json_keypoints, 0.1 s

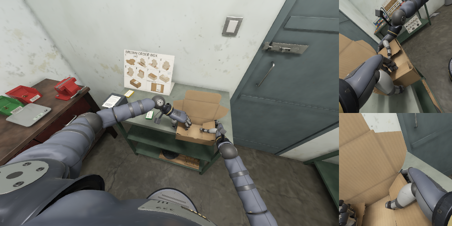R 571 -103 879, 50 71 -50, 83 -56 2, 80, tips 15 -1 124, 21 94 126, 4 94 125, -12 95 121, -28 96 107. L 503 46 891, 1 -18 -98, -4 98 -18, 53, tips 15 -8 124, 21 -74 125, 4 -78 125, -12 -73 121, -27 -74 109. Base. Head 15 50. Camera 124 20 1473, 62 17 -77, 26 -97 0
{"right": {"points": [511.2, -188.8, 938.6, 529.4, -75.4, 877.8, 611.9, -131.5, 879.7], "thumb": [15.2, -0.8, 124.4], "index": [21.0, 94.0, 125.5], "middle": [4.3, 93.9, 125.0], "ring": [-12.3, 95.0, 121.4], "little": [-28.0, 96.1, 106.6]}, "left": {"points": [501.5, 66.9, 1008.7, 501.4, 81.3, 884.2, 504.5, 9.9, 897.1], "thumb": [14.6, -8.2, 124.1], "index": [21.1, -74.2, 125.4], "middle": [4.1, -77.6, 125.4], "ring": [-12.4, -72.7, 121.5], "little": [-27.1, -74.3, 109.1]}, "base": [0.0, 0.0, 0.000], "head": [0.262, 0.873]}

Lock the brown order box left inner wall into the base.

{"right": {"points": [510.7, -187.6, 936.9, 530.1, -74.6, 876.7, 610.7, -129.2, 878.9], "thumb": [14.1, 0.6, 124.5], "index": [21.0, 91.8, 126.3], "middle": [4.3, 94.1, 125.0], "ring": [-12.2, 94.4, 121.3], "little": [-27.9, 96.1, 106.6]}, "left": {"points": [503.2, 58.2, 1003.0, 502.0, 79.4, 881.1, 504.6, 19.6, 885.5], "thumb": [15.6, -17.9, 124.1], "index": [21.1, -71.6, 124.4], "middle": [4.1, -74.5, 124.4], "ring": [-12.4, -69.9, 121.5], "little": [-27.1, -72.8, 109.1]}, "base": [-0.1, 0.0, 0.000]}
